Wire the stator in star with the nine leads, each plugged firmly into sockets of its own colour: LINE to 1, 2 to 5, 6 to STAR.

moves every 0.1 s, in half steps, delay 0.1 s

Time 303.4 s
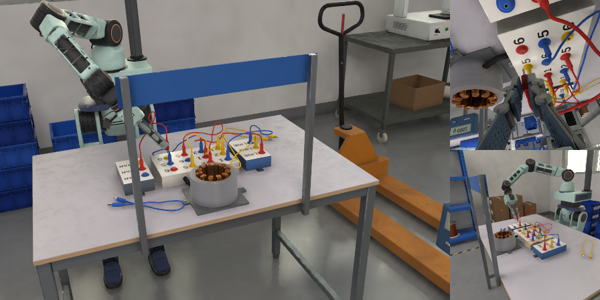C525 R446654597557580521466499594011e356558641

R514550512
R510538507
R504524502
R500516500
R500512500
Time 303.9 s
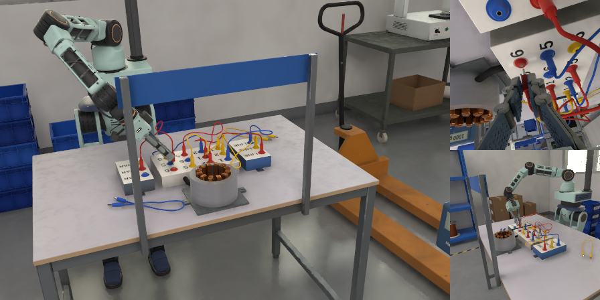C525 R449664599557580521466500594011e357564639

R500510500
R500510500
hold
hold
hold
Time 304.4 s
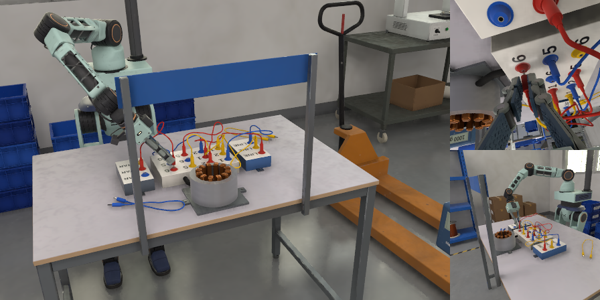C525 R449666599557580520466500594011e357565639

hold
R499508502
R499516502
R498524499
R498526499
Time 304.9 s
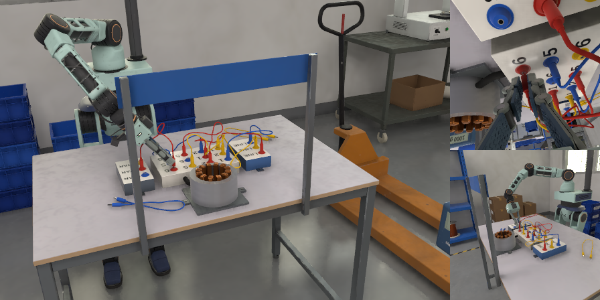C525 R449668599557579521466500594011e357567638

R497526501
R497528501
R497520501
R497514501
R499504502
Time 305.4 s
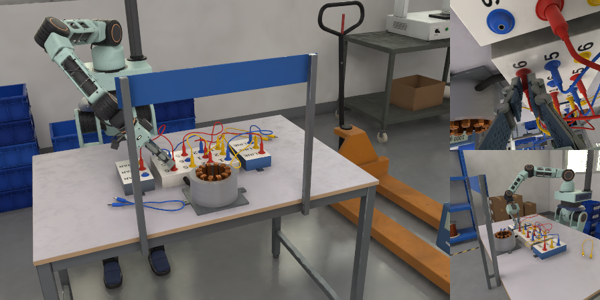C525 R449669599558579521466500594011e357568638

R499496502
R499494502
hold
hold
R500498500
R500500500500500500510
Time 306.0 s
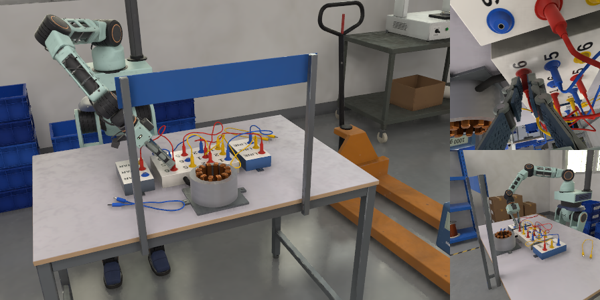C525 R449669599557580520466500594011e358567638

R500500500500500500509
hold
hold
R500500500500500500504
R496494498
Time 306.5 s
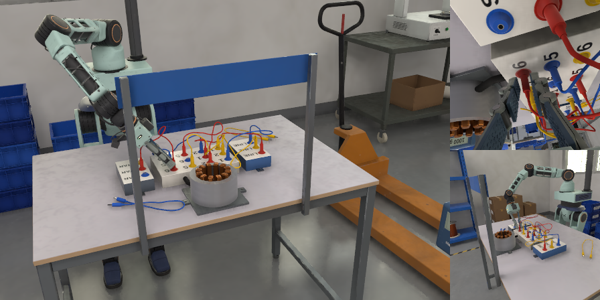C525 R449669599557580520466500594020e358567638

R488484496
R480468491
R470454488
R460438485e468470517
R456426485
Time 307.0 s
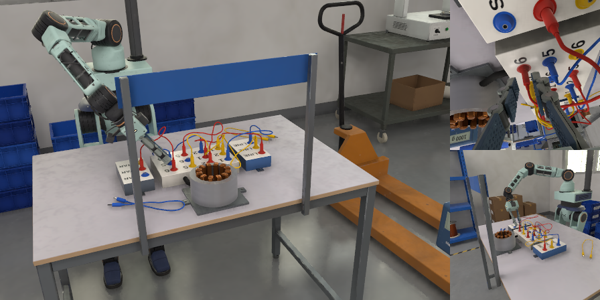C525 R443661597557580520467500594024e353561641

R463424480500504500500
R475428471500510500500
R500448454503522499500
R522468439503534499500
R539488428501542498500
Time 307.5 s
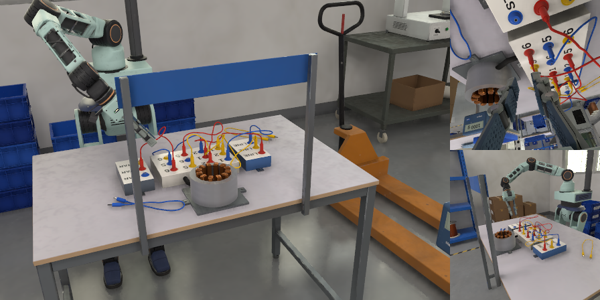C525 R437644589558580515476500597024e350553645

R547498421500548500500
R549506422500548500500
R545516429498546499500
R533540447498536499500
R520564463498524499500
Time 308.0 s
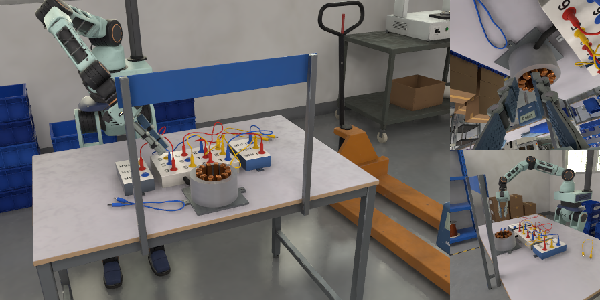C525 R450645568560579488521499598024e364553641

R510586481498512499500
R504598493
R501592498
R500576500
R499552502499502502500
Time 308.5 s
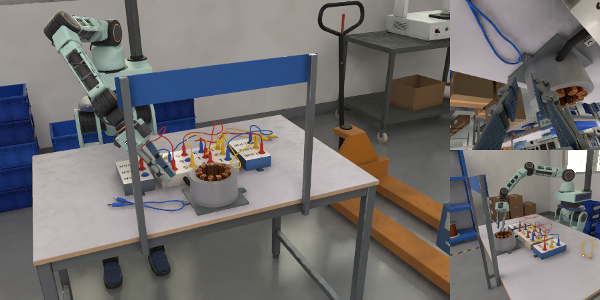C525 R452666564559579483528499596024e366566637

R498528499
R500512500
hold
hold
hold
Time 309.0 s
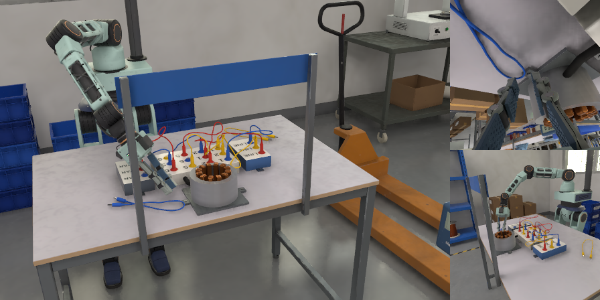C525 R452674564558579483529500596024e367571636

R505504498
R514510496
R524518493
R530524491498500499500
R527526492
R523524492
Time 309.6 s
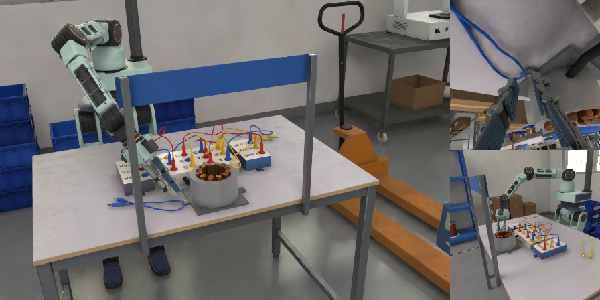C525 R457678562559579483528500596024e373577635

R514522494
R506520497
R501514498
R498510499
hold
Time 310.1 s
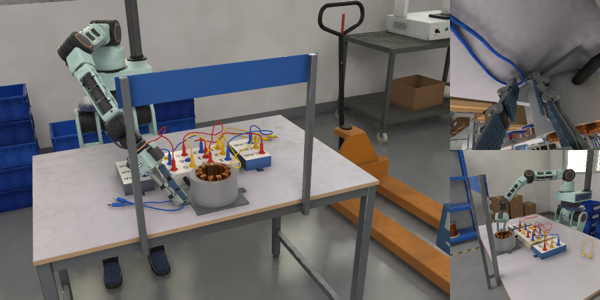C525 R460682561559579482528500596024e376581634

R500512500499500502476
hold
hold
R497510494
hold
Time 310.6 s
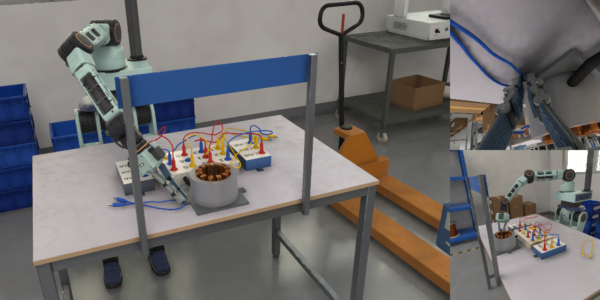C525 R461682563559579484527499596005e376581634

hold
hold
hold
R493502483
R492496485
R491488486
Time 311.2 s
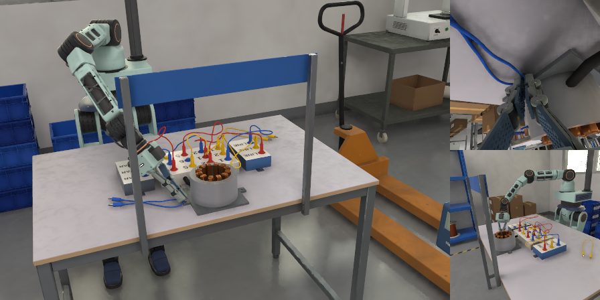C525 R461682563559579484527499596003e376580634

R488480489
R487474502
R483466502
R476454503
R468444501
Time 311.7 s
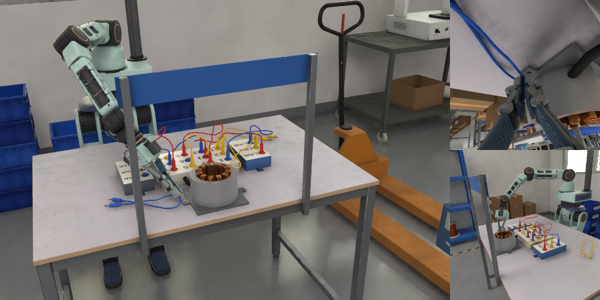C525 R457676562558579482529501596002e372574635

R462432500502500501500
R455426499
R449420498504498502500
R442414494503496504500
R439410495
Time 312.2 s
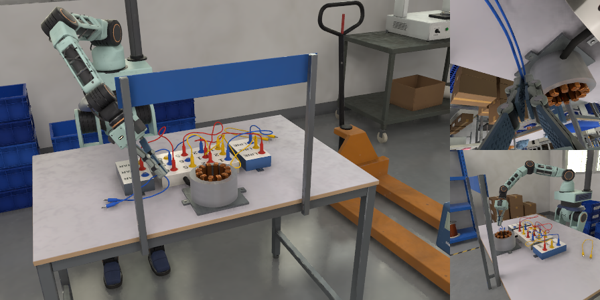C525 R444655562558580483529500596002e362556640

R438410496503498504500
R436416497502496505500
R433420498502494505500
R428428502503492506500
R422434506502492508500
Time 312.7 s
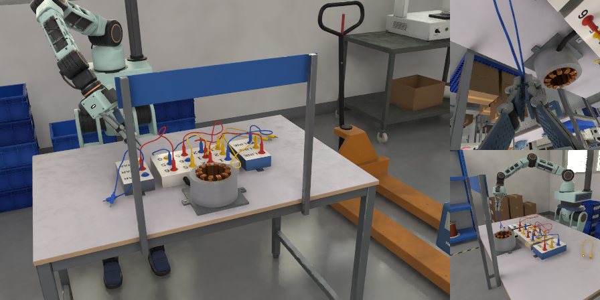C525 R426631561554583485525501597002e354543648

R420446509502490508500
R415454514502486505500
R411466518502484505500
R405476521502484508500e465496518
R402488529501480510500e465498518
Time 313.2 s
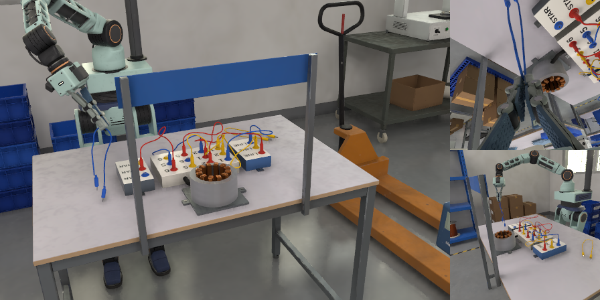C525 R402618565550586493514501599002e345538654

R407498534501478510500e468500517
R415506536501476510500e471502516
R422512540501476512500
R435524545501474512500
R447534551499472511500
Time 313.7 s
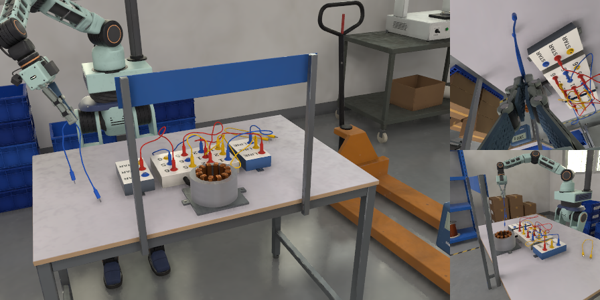C525 R379619575542591503492501600002e337537659

R462544554500472509500
R475550555500472509500
R488560557498470508500
R500566559496470507500
R511570560497470505500
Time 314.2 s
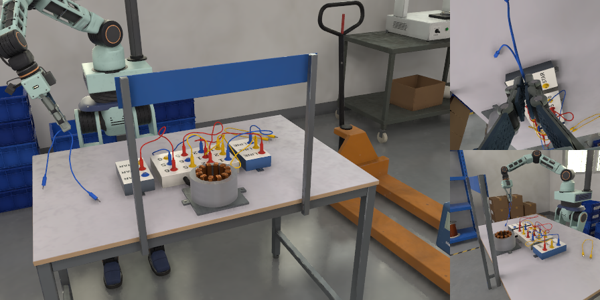C525 R371633591532594512465500594002e332536663

R519574562499472506500
R522576564500474504500
R525576563498476504500e493512496
R526572562496478503500e496512495
R526572562495480504500e502510492
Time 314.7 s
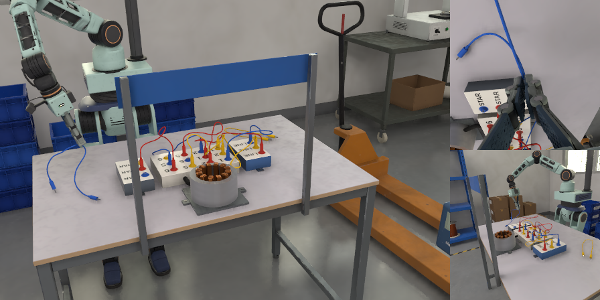C525 R377654608525595517442500582002e331538662

R527570560498482504500e508512486
R525568554498484504500e509514482
R521562545498488504500e512516482
R518554539499490502500e512516482
R513546530499492502500
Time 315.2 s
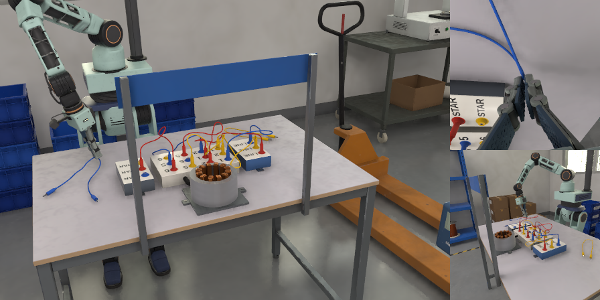C525 R383673622519596519431500572002e334542658

R510538524497494501500
R507530517
R504524509500498500500
R503516504
R502508501
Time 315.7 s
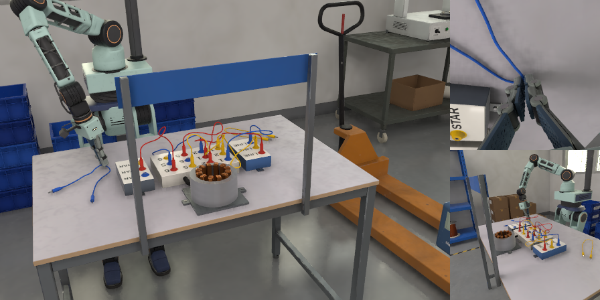C525 R385682627518597519427500569002e335546655

R500504500
hold
hold
hold
R500500500500500500521
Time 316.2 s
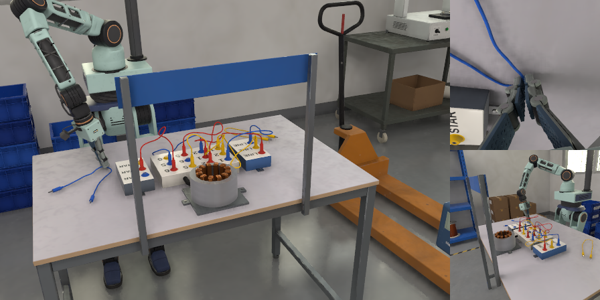C525 R386682627518597519427500569002e336546654

hold
hold
R500498500
R497490496
R496476495
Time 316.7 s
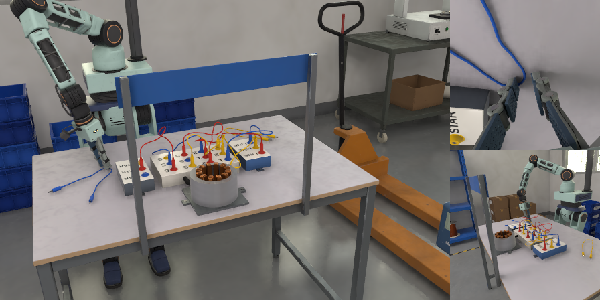C525 R385682627518597519427500569024e335546655

R493456492
R493442492
R494460494e526456512
R498488499502500501500e556456494
Re566464488
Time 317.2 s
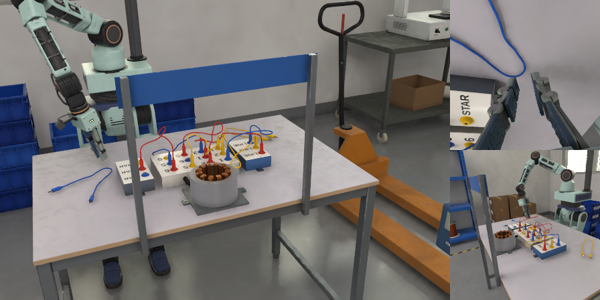C525 R384672626518597519427500569024e340536658

Re564470491
Re563472493
Re563476493
R500500500499500502500e563480493
Re560484494
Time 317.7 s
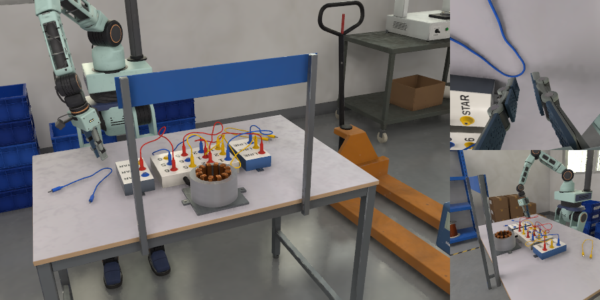C525 R384672626517597519427500569024e357529656

R498492499499500502506e557482499
R497456496499498502500e541464522
R498416495e525442546
R500400491495496504500
R501408485491490509500
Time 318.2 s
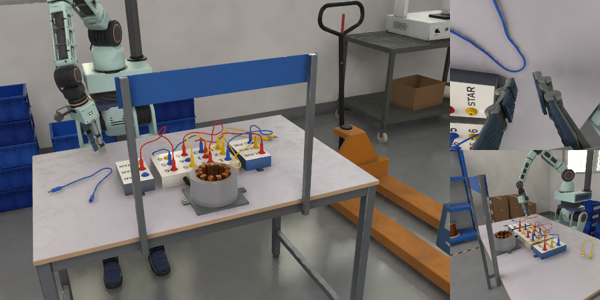C525 R384659625516597517427500568030e368517664

R504438475485484515500
R505466462478478520500
R505488453470472522500
R505498448464470524500
R503502447461470522500
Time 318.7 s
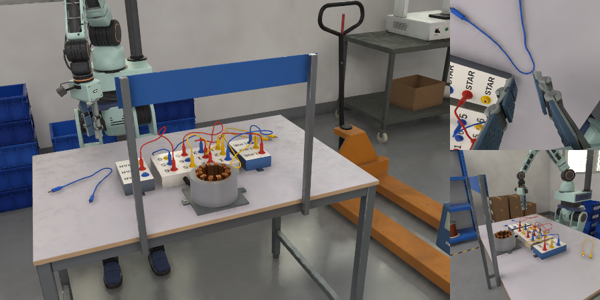C525 R385647616500600501416500555030e377510672

R504502446459468521500
R503502452462472516500
R504502459464476512500
R502504462465476511500
R504506459466474509500
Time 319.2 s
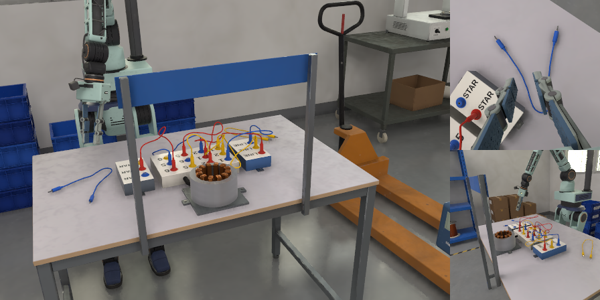C525 R386648602488591461404500528030e401510676

R500502454464474508500
R496502448458472507500e623578487
R497502446454470505500e598594469
R493514449457472504500e571606448
R494530456462476502500
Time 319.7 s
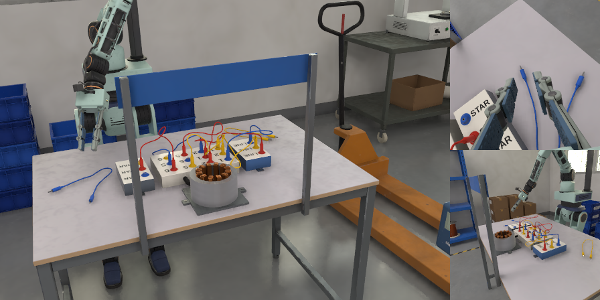C525 R387649589499571429400500501030e428531670

R495558468472484501500
R495584484484492500500
R497594494491496500500
R496586498
R497564501
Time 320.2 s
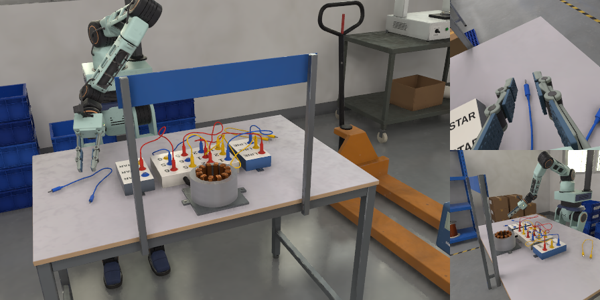C525 R386668583508557418401499490030e433561656

R499538502500500500500
R499516502
hold
hold
R504506488501500498494e494494494
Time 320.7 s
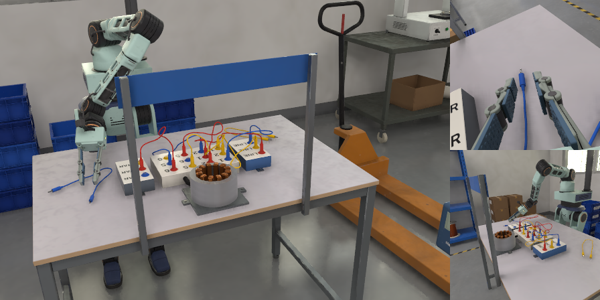C525 R386675583508556418401499490030e433566654

R509514480501502498500e492502494
R510522469503504499500
R513526464
R511526472502502501500
R506524485
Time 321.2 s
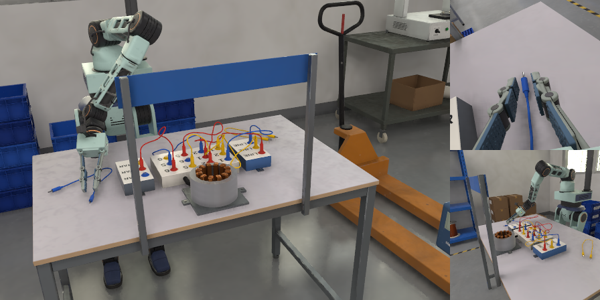C525 R389680576507557418400500492024e432569653

R504516493500502500500
R501510498
R500506500
hold
hold
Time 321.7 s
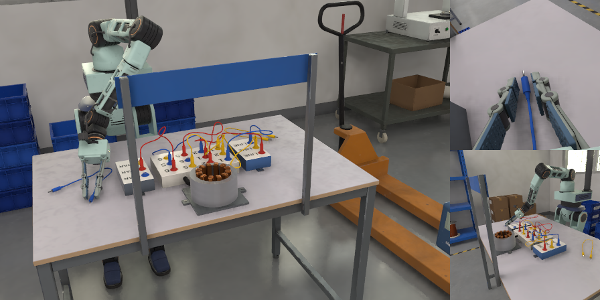C525 R389683574506558419400500493024e432572653

R500498500500500500476
hold
hold
hold
hold
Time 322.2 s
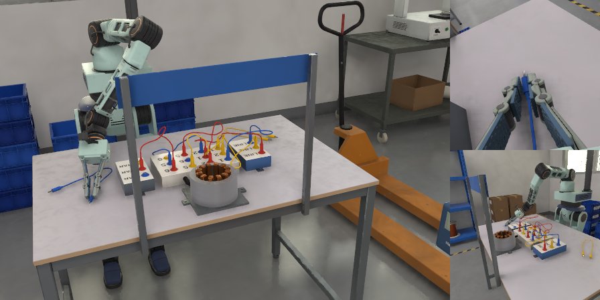C525 R389683574506558419400500493011e432572653

hold
R500502500
R500506500
R500512500
R500514500
hold
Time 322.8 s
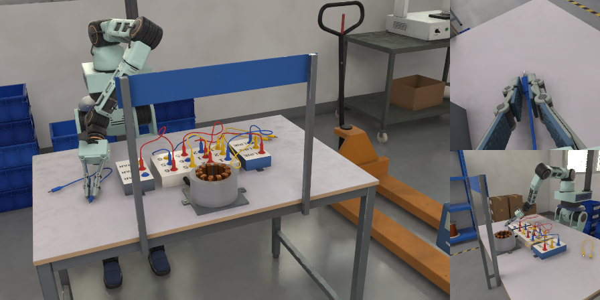C525 R389683574506557418400500493011e432572653

hold
R500502500
R500486500
R502454501
R502424501502502501500
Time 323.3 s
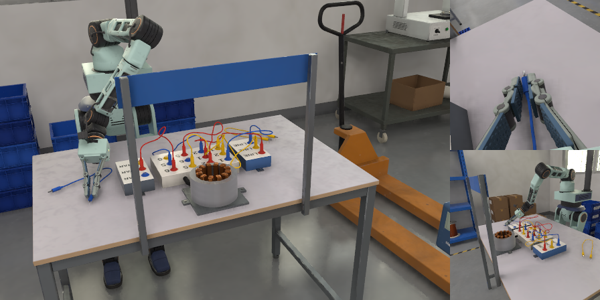C525 R389679574506558418400500493011e433568654

R504406502503506499500e498400529
R504394500503508499500e493386539
R506392501503510499500e490386549
R504392500504510500500
R504394500504510500500
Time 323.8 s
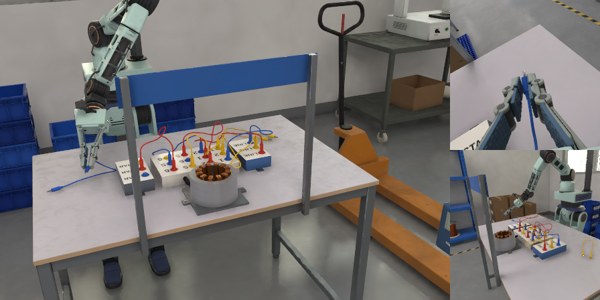C525 R390650575500560420400500500011e431538665

R506396501504512500500
R511418501507520499500
R515444501510530499500
R521470502513542498500
R524490506515548497500
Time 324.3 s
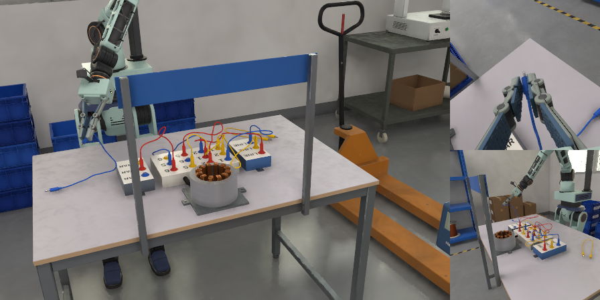C525 R393631575483567428403501524011e430521683

R525500504516550495500
R525502504517552493500
R524500506516552491500
R524500506516550488500
R520500504514550487500e510534473
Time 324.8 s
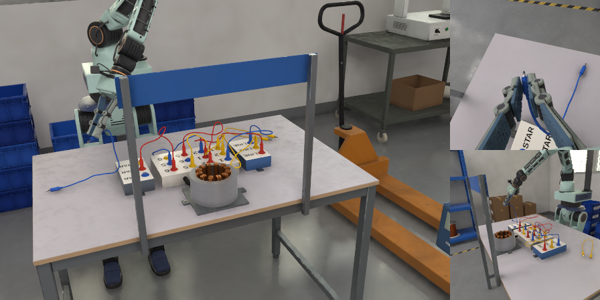C525 R400630577459578454426501567011e438529683

R518500505512550486500
R520500506510550485500
R520500506509550484500
R520500506509550484500
R518500505508550481500
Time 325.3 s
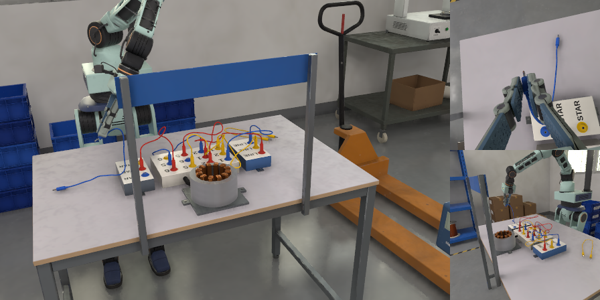C525 R406630578455588483466501594011e437538673

R518500505506550480500
R515500506503550481500e480522465
R517498507501552482500
R517498507499550481500
R517500507497550480500
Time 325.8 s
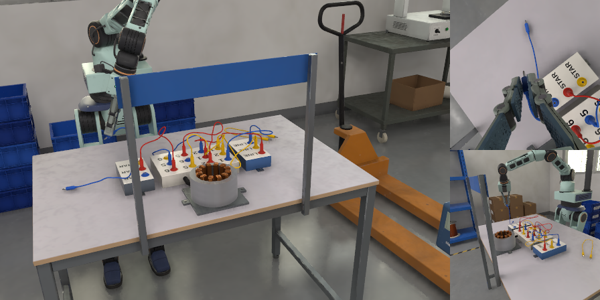C525 R411630580468595503514501599011e431543663

R514500508496550482500
R516498509495552484500
R518498509492550485500e495490502
R516498509491550484500e501484512
R515498510490550485500
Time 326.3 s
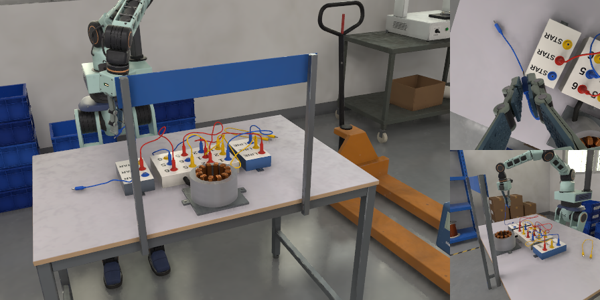C525 R415629582487599508559501581011e428540662

R517500511489550487500
R518500512486552488500
R517498511485550490500
R518498512484550491500
R518500512485550494500e529486543
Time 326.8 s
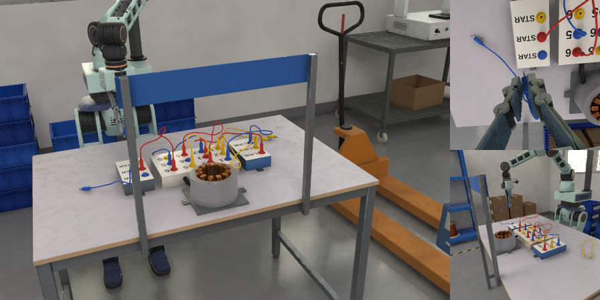C525 R419629585500600498588501548011e430534668

R518500512484550496500
R518500512483550498500
R518500512482550499500
R520500513482550499500
R522500514483550502500e548516555
